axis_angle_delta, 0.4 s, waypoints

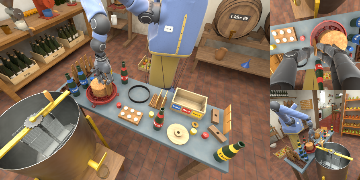R 643 -428 212, -1 -1 -100, -47 -88 1, 3, tips 0 -13 176, 15 13 178, -15 13 178. Base. Camera 1216 -144 824, -65 -10 -75, -17 99 1

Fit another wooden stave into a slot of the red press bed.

position: -0.5 -1.1 -0.7; rotation: 0.75 0.66 0.02 0.1; gripper: 0.0; thumb: 0.0 0.7 -0.3; index: 0.0 -0.6 -0.2; middle: 0.0 -0.6 -0.2
base: 0.0 0.0 0.0
